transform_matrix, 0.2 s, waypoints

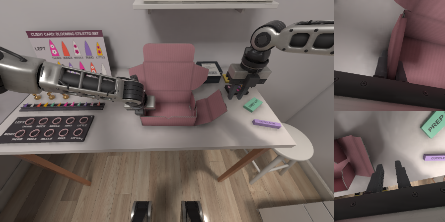R 474 -260 116, 0 0 -100, -1 -100 0, 24. L 494 98 19, 48 0 -88, -1 -100 0, 9. Base. Head 0 50. Camera 114 0 454, 64 0 -76, 0 -100 0
right matrix: 1.000 -0.010 0.000 0.474 -0.010 -1.000 0.000 -0.260 0.000 0.000 -1.000 0.116; gripper: 0.024
left matrix: 0.878 -0.006 0.478 0.494 -0.005 -1.000 -0.004 0.098 0.478 0.001 -0.878 0.019; gripper: 0.009
base: 0.000 0.000 0.000
head: -0.001 0.874

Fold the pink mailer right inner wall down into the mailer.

right matrix: 1.000 -0.003 -0.007 0.479 -0.003 -1.000 0.006 -0.257 -0.008 -0.006 -1.000 0.102
left matrix: 0.873 -0.003 0.488 0.490 -0.003 -1.000 -0.001 0.100 0.488 -0.001 -0.873 0.003; gripper: 0.008
head: -0.001 0.856
